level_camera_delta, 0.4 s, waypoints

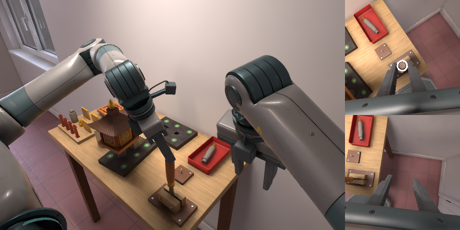R 166 381 344, 20 95 23, 74 0 -67, 55. L -29 427 472, 31 94 13, 38 0 -92, 26. Camera 660, -2 53 85, 100 4 0

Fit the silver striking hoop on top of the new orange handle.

R500500500 L501507500500500500474
